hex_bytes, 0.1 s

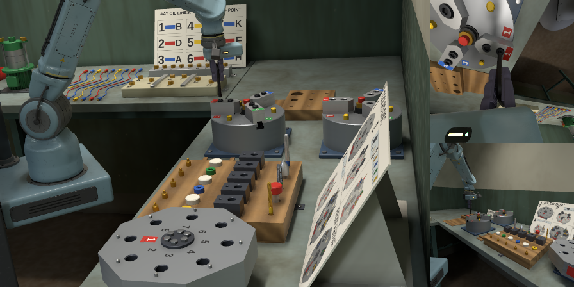R -35 424 1693, 0 100 1, -96 0 -28, 7. Base. Camera 622, -3 35 94, 100 9 0

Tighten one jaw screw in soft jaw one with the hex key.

80080480D7FE802742FFF800800800
